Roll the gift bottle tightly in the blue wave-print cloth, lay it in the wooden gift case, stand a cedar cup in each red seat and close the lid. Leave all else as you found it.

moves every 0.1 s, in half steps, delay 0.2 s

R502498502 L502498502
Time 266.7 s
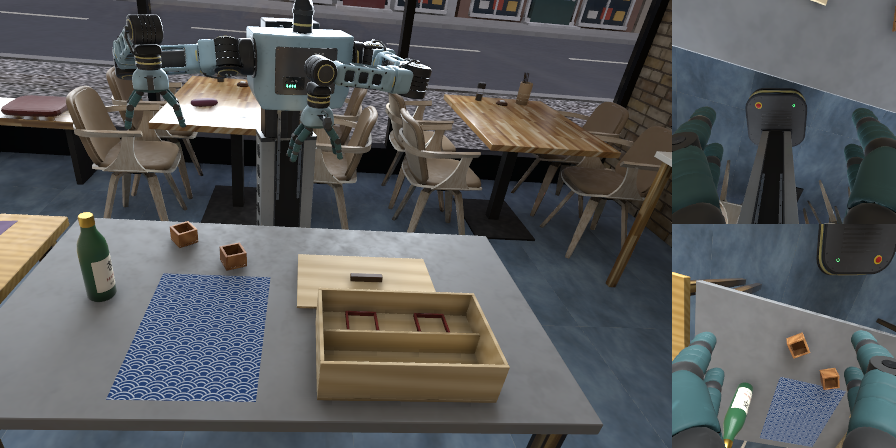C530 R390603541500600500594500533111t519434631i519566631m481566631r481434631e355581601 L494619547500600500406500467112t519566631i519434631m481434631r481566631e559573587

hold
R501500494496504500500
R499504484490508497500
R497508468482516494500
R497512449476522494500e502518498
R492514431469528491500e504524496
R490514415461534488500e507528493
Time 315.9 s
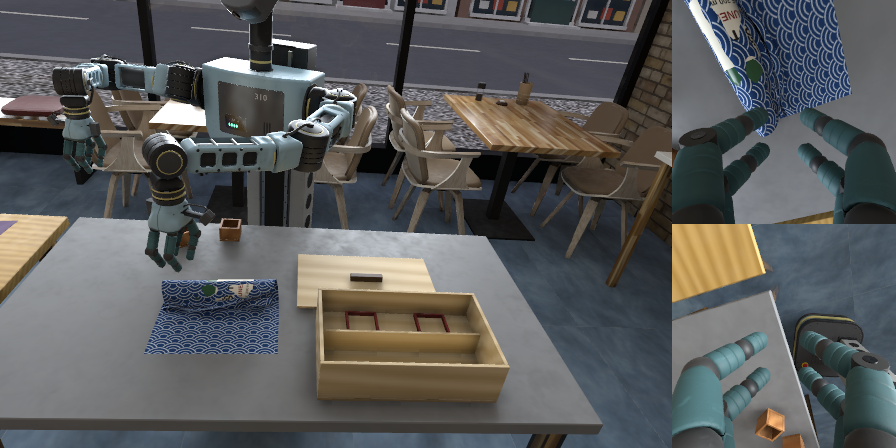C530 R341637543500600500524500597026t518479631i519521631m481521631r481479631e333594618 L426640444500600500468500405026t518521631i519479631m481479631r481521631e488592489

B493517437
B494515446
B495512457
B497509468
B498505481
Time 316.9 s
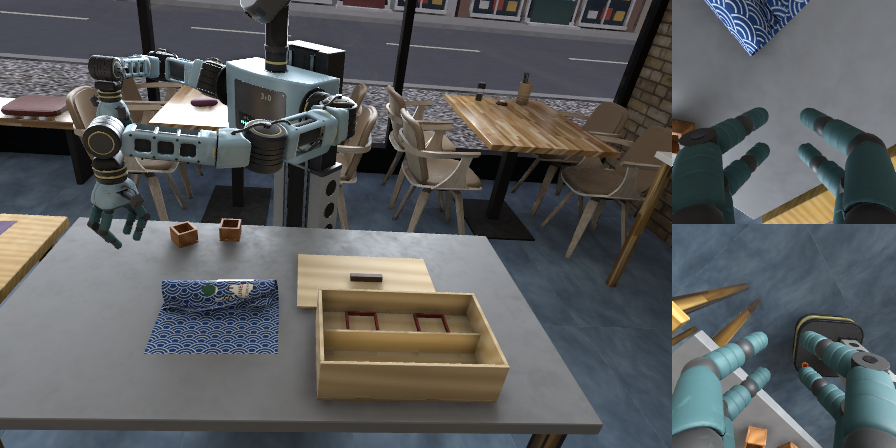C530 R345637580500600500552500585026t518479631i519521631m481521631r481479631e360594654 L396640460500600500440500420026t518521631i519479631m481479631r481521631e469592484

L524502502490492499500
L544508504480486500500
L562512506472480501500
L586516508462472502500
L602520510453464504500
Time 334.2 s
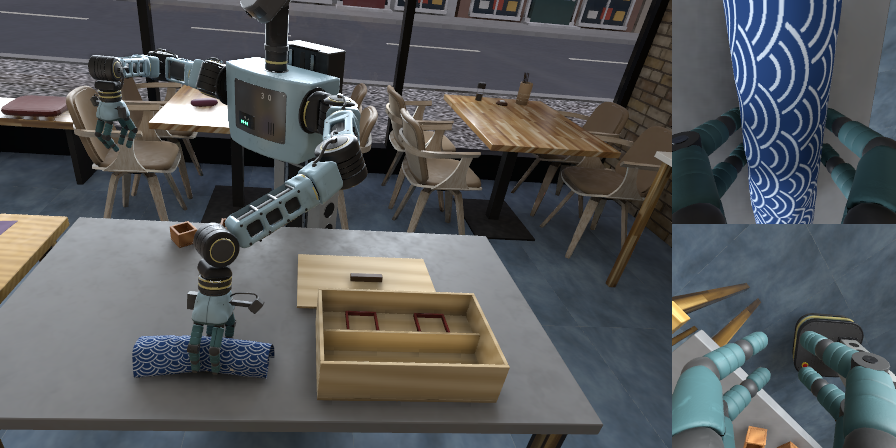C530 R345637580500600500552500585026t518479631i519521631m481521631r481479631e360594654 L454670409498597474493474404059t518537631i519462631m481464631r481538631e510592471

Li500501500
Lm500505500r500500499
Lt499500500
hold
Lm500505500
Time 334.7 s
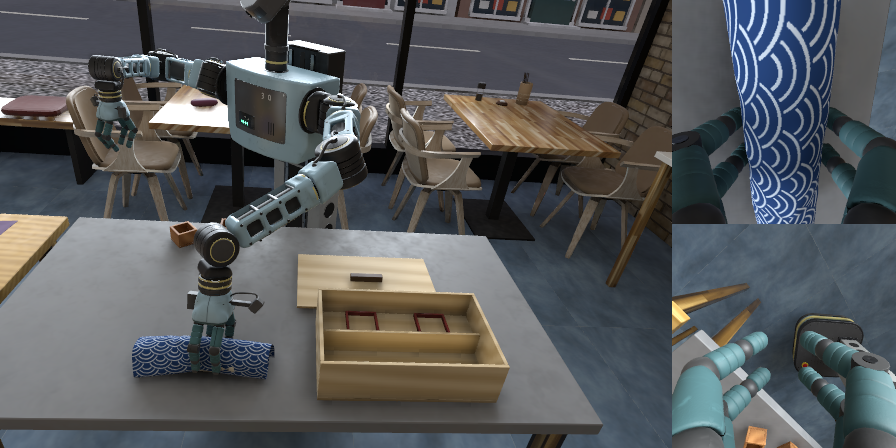C530 R345637580500600500552500585026t518479631i519521631m481521631r481479631e360594654 L454670409498597474493474404060t519538631i519462631m481465631r481539631e510592471

hold
Lm500501500
Lt500489499i500517498m500517497r500482499
Lt500477495i500534491m500534489r500466492
Lt500468491i500546482m500546480r500454483
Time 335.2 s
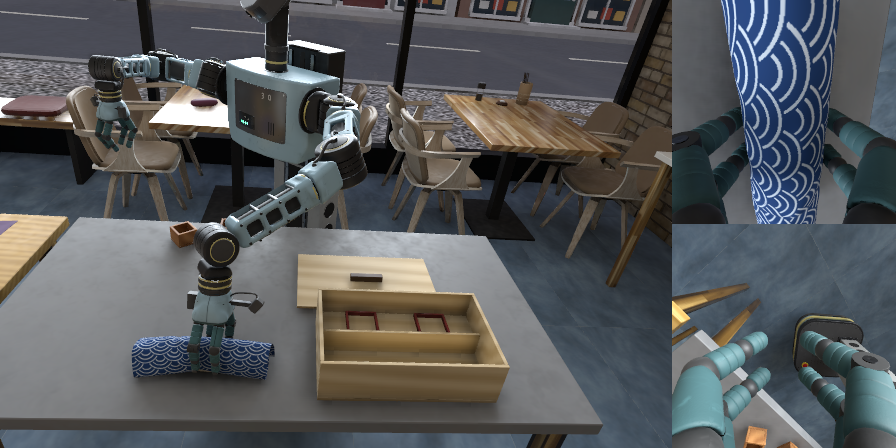C530 R345637580500600500552500585026t518479631i519521631m481521631r481479631e360594654 L454670409498597474493474404060t518538631i519462631m481465632r481540631e510592472

Lr500454483
Lt500469491i500546482r500454483
Lm500547479
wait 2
L502494502
L502480502
L502458502
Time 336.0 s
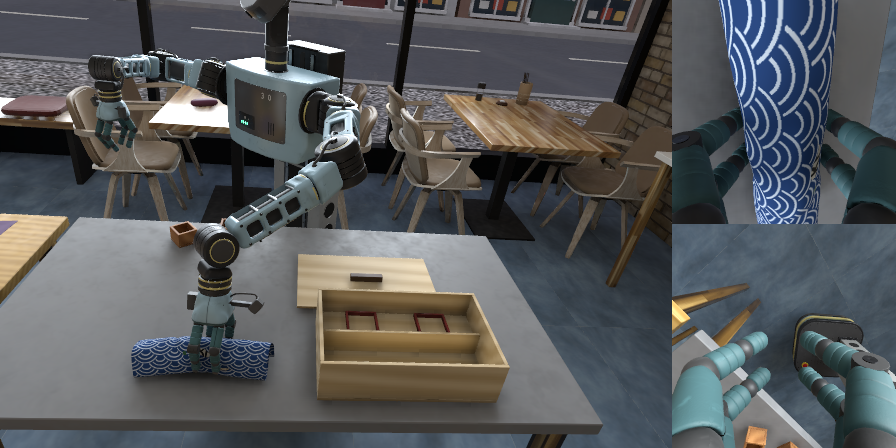C530 R345637580500600500552500585026t518479631i519521631m481521631r481479631e360594654 L454670409498597474493474404056t518536631i519463631m481465632r481537631e510592471

L500416502500498500500
L506380503500496500500
L530360503500494502500
L564362502500494502500
L610396502500494500500
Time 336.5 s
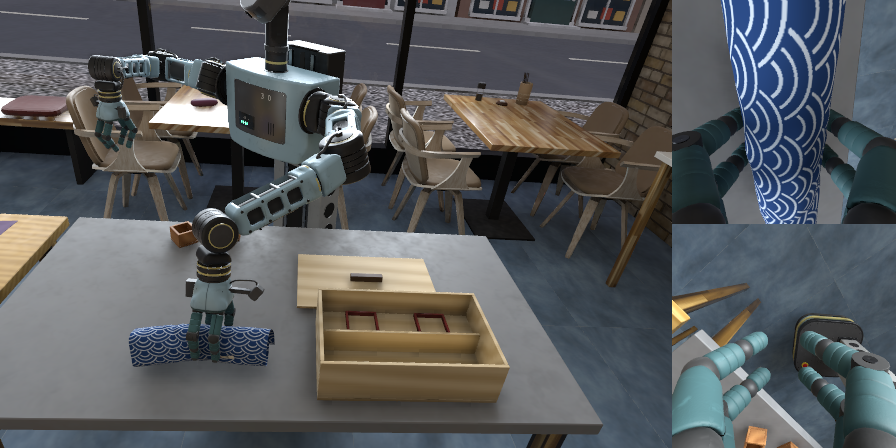C530 R345637579500600500552500585026t518479631i519521631m481521631r481479631e360594654 L455660408499597474493474404056t518536631i519464631m481465632r481537631e512588472

L643432501500494500500i500544482r500454483
L664464503502494500500t500470491e619500539
L671478502r500454482e614506547
L672486504502496500500
L670482504500494500500i500542482
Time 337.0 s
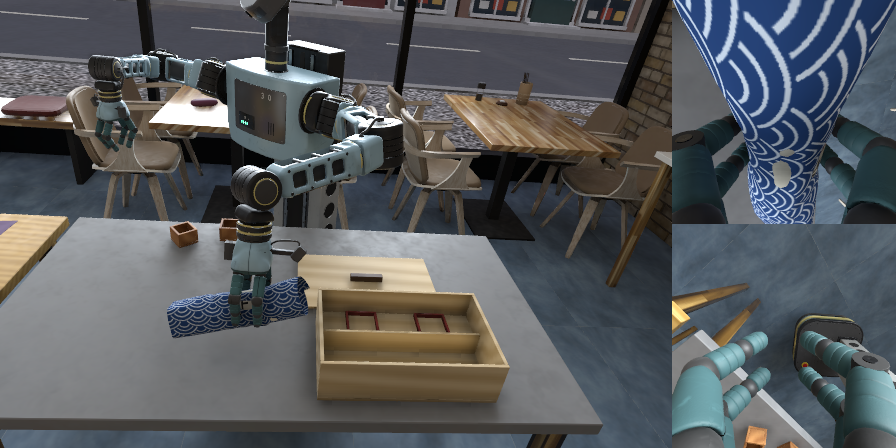C530 R345637580500600500552500585026t518479631i519521631m481521631r481479631e360594654 L476640408499596474498474404051t518535630i519468631m481465632r481536631e532582476

L672482504500494498500
L672482504500494498500t500470491m500548478
L673484502500494498500
L673488502500494498500
L669490502500494500500
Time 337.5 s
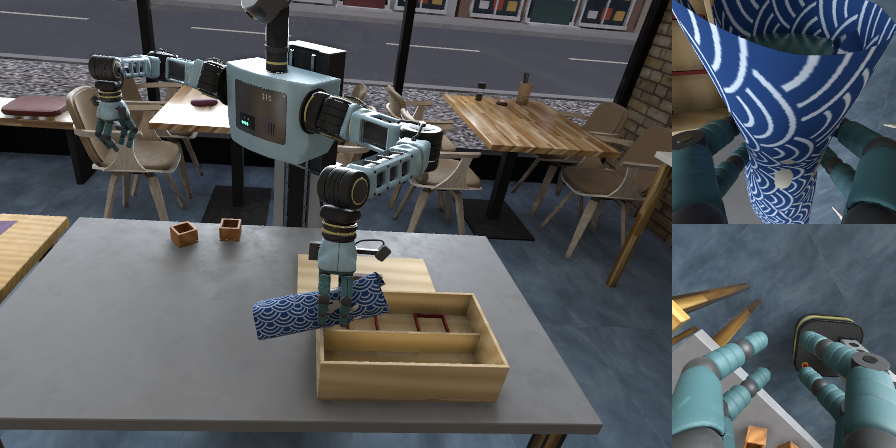C530 R346637580500600500552500585026t518479631i519521631m481521631r481479631e360595654 L513637409500597474501474403049t518534630i519469630m481465632r481536631e553587488

L660496503500494498500
L622512503
L580526503
L538524504
hold
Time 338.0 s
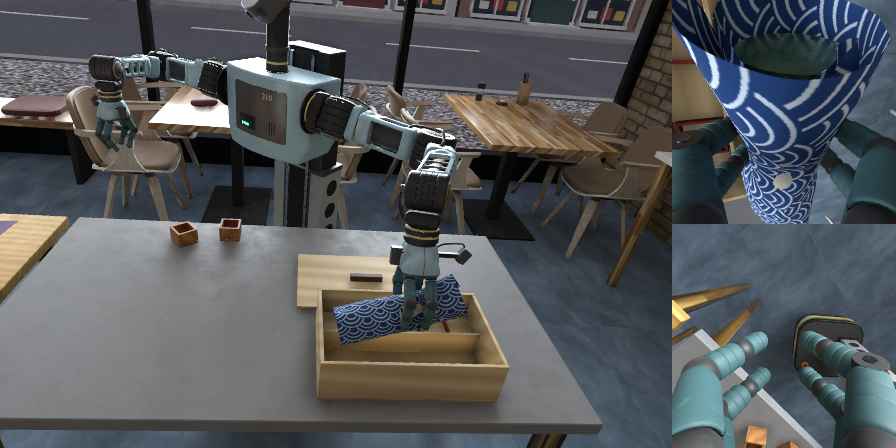C530 R346637579500600500552500585026t518479631i519521631m481521631r481479631e360595654 L547637409501597475505475403049t518534630i519469630m481465632r481536631e561593497

hold
L500494504
hold
hold
hold
hold
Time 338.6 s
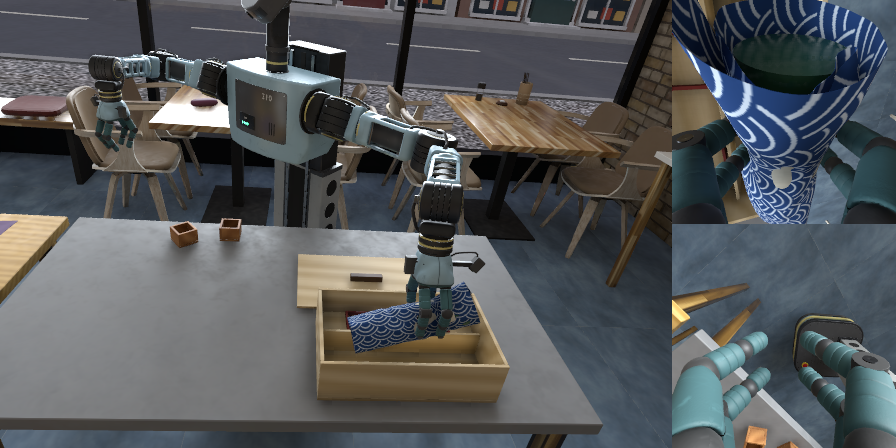C530 R346637579500600500552500585026t518479631i519521631m481521631r481479631e360595654 L552640409502597475505475403049t518534630i519469630m481465632r481536631e562593498

L495492506
hold
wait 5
L496512504500500504500
L494534503499500508500
L494556503499502512500
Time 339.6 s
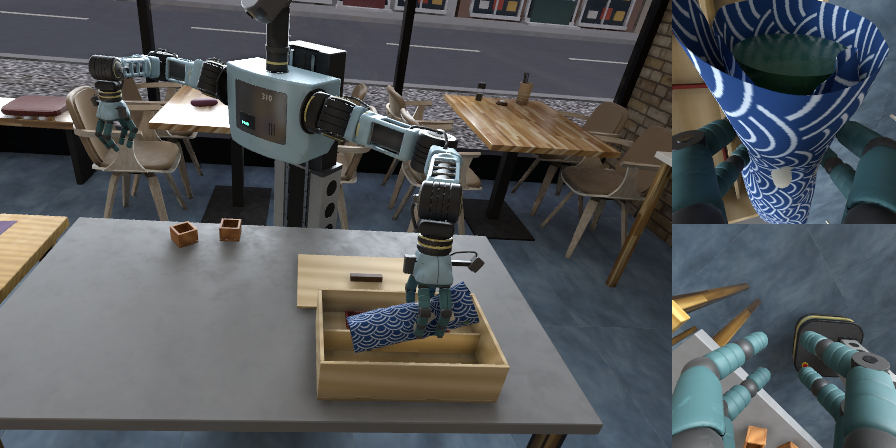C530 R346637579500600500552500585026t518479631i519521631m481521631r481479631e360595654 L551640409502597475505475403049t518534630i519469630m481465632r481536631e562593499

L496566504499504514500
L500568504499504514500
L500562504497502512500
L500548504
L500536504
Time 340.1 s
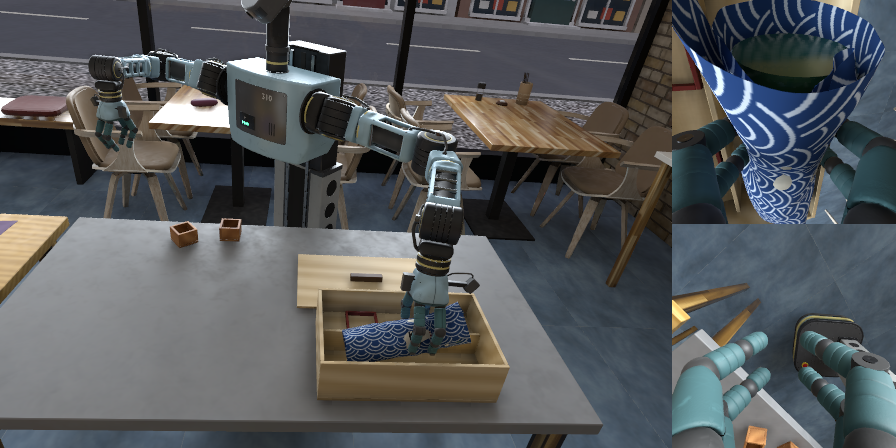C530 R346637579500600500552500585026t518479631i519521631m481521631r481479631e360595654 L550652409494597474505475403049t518534630i519469630m481465632r481536631e563594499

L500528504500500502500
L500524504
L500514504
hold
hold
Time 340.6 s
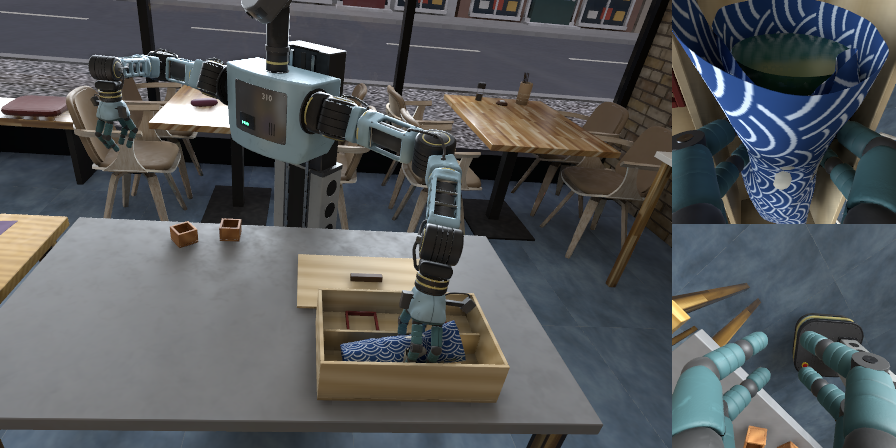C530 R346637579500600500552500585026t518479631i519521631m481521631r481479631e360595654 L550662409491596474506474404049t518534630i519469630m481465632r481536631e562594498

hold
hold
L498496502t500471491i500540483m500547479r500456483
Lt500480496i500527492m500534490r500468492
L500492504t500496500i500506499m500511498r500489499
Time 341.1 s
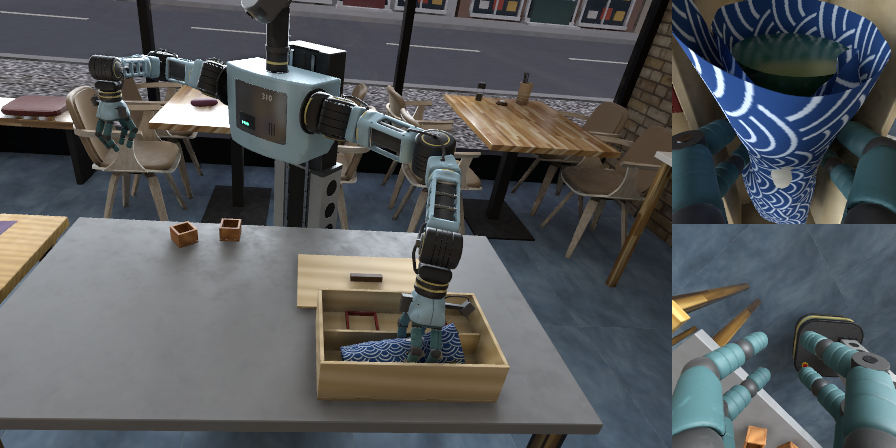C530 R346637579500600500552500585026t518479631i519521631m481521631r481479631e360595654 L550663409491596474506474404049t518534630i519469630m481465632r481536631e562594498

L500488504t500504501i500493501m500497500r500502501
L500486504t500505501i500491501m500496499r500503500
L500486504i500492500m500497499r500503500
L500486504t500502500i500496500
L500488502i500499500r500501500
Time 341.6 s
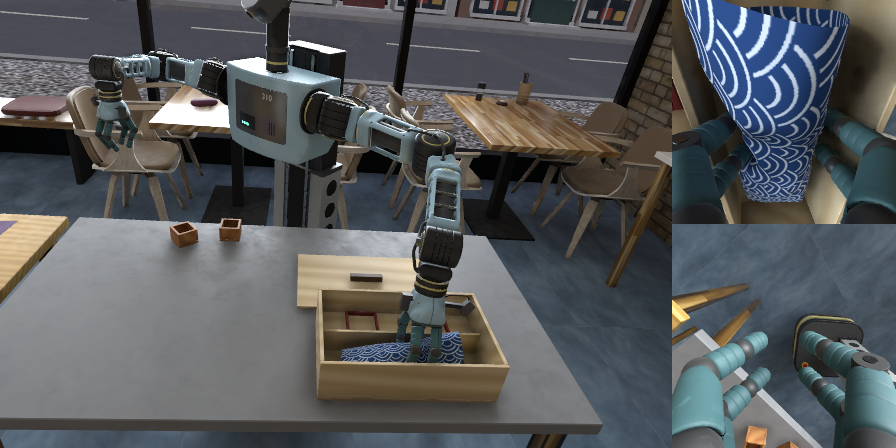C530 R346637580500600500552500585026t518479631i519521631m481521631r481479631e360595654 L550662409490596473506474404061t518539631i519462631m481462631r481538631e562594498

Lt500499500i500501500
L502494502
hold
hold
L500498502
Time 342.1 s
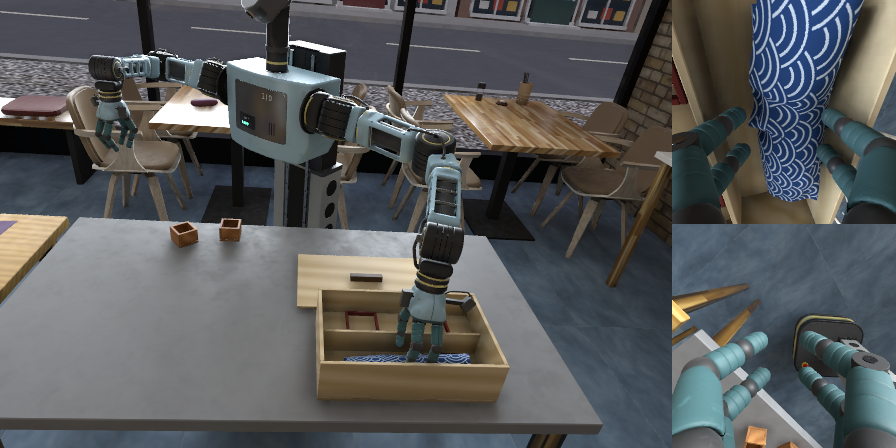C530 R346637580500600500552500585026t518479631i519521631m481521631r481479631e360594654 L550660409491596474506474404063t518539631i519460631m481460631r481539631e562594499

hold
hold
hold
L502500502
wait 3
L500480500
L498456502t500502500i500498500m500498500r500502500
L487420511501500508500
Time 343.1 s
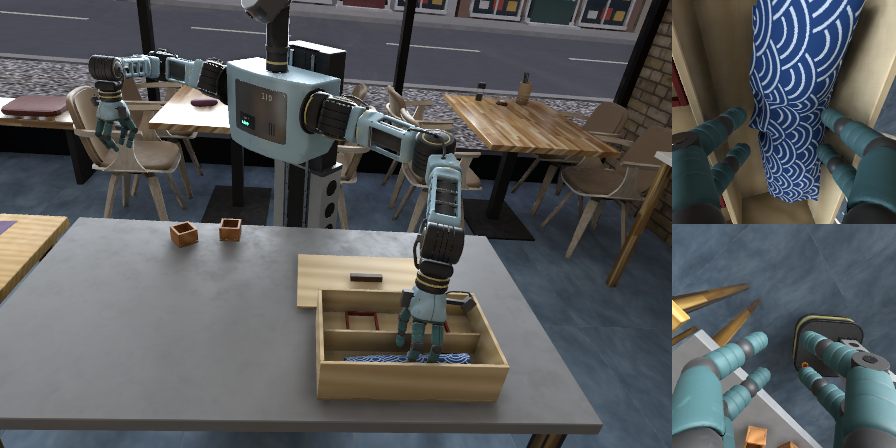C530 R346637580500600500552500585026t518479631i519521631m481521631r481479631e360595654 L550660409491596474506474404063t518539631i519460631m481460631r481539631e562594499

L468400523502500518500
L433414546506500539500
L400442565509498555500
L376466581514500568500e526530547
L367472588515500572500e525536553
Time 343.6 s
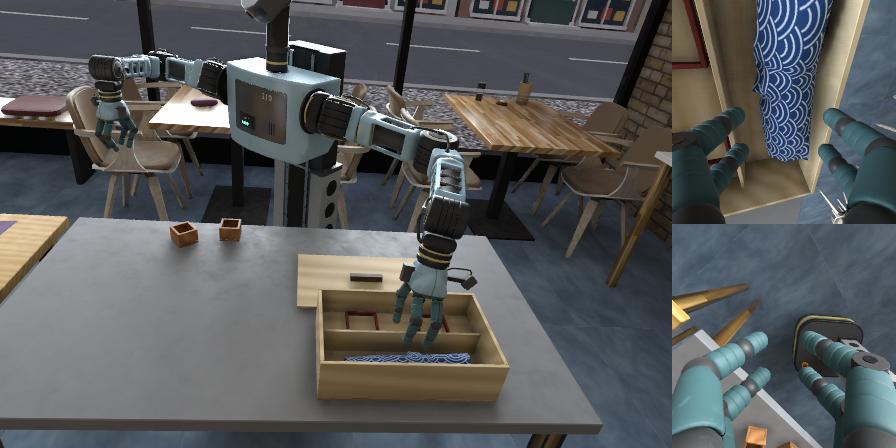C530 R346637580500600500552500585026t518479631i519521631m481521631r481479631e360594654 L545646412482595475509476403066t518541631i519459631m481459631r481541631e565595502

L363476594518504564500e520534546
L360482597517510552500e515526538
L356490599519516536500e506516519
L354498601518522520500e502504504
L354506601518526506500e494494483
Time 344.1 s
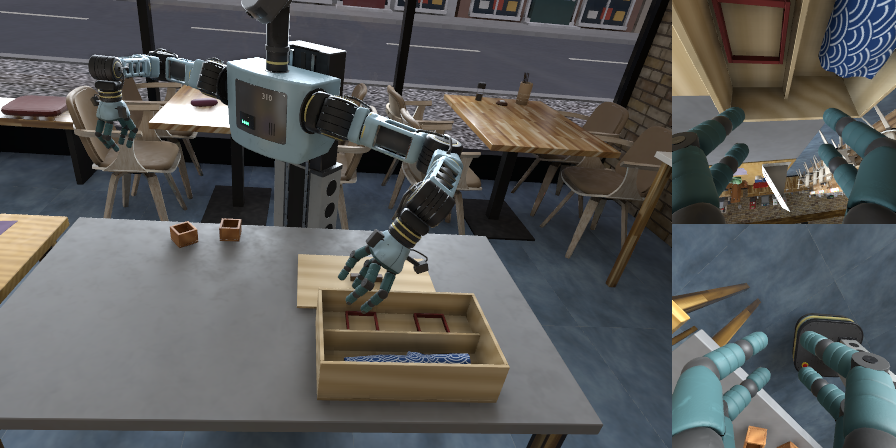C530 R346637580500600500552500585026t518479631i519521631m481521631r481479631e359594654 L517640430443580484515491402066t518541631i519459631m481459631r481541631e570601512

L354512601516532496500
L354516601515536487500
L356520603516540479500
L356522605516544475500
L358524605517546471500
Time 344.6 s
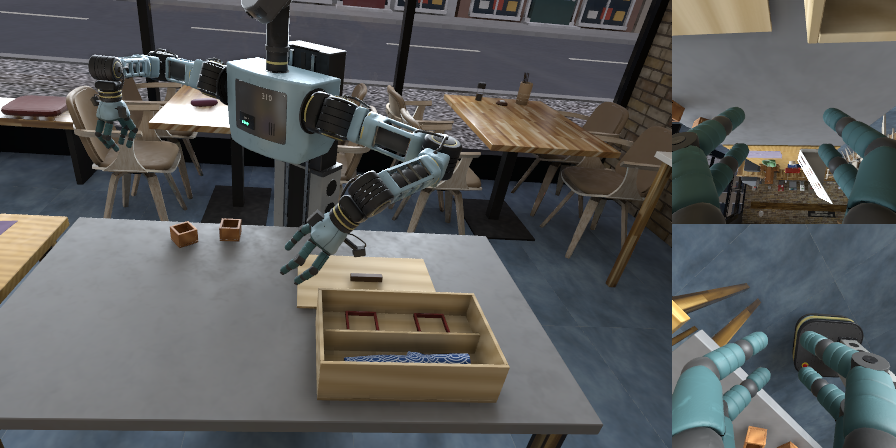C530 R345637580500600500552500585026t518479631i519521631m481521631r481479631e359594654 L486641450438578504497503400066t518541631i519459631m481459631r481541631e568599508

L357522607517548471500e378440382
L359522609517548473500e354440388
L361520612512548475500
L363520612504546478500
L364524618494546479500
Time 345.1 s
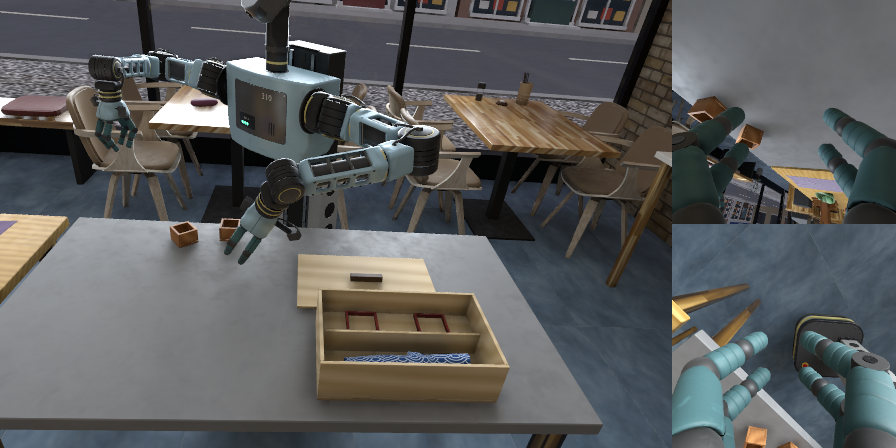C530 R345637580500600500552500585026t518479631i519521631m481521631r481479631e360594654 L453646474464587533464520409066t518541631i519459631m481459631r481541631e541585480

L366526620486544483500
L372530625471544483500e298464491
L378534625459542486500e295458519
L395532617449538489500e303452546
L414528602447532491500
